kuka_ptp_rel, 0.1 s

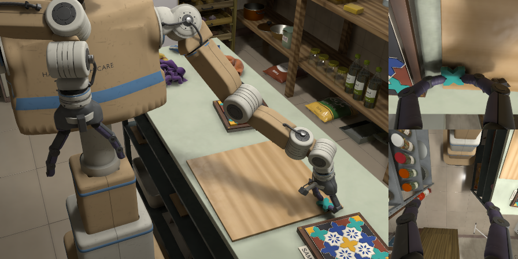R joints 130 -2 -110 73 -84 44 70, 401 -83 1239, 0 0 -100, 0 100 0, 126, tips 0 -74 146, 0 74 147. L joints 29 25 20 41 9 -70 -33, 374 625 817, -2 26 -97, -100 -8 0, 28, tips 0 23 130, 0 -22 132. Torso joints 633. Base. Camera 1169 -163 1843, -75 32 -58, 39 92 0

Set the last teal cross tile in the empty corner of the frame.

L: PTP_REL {A1 -0.07, A2 -0.04, A3 -0.04, A4 0.39, A5 0.06, A6 -0.31, A7 -0.01}
L: GRIP(12.2)
L: SET_thumb({thumb_x 0.0, thumb_y -3.4, thumb_z -1.1})
L: SET_index({index_x 0.0, index_y 3.9, index_z -1.9})
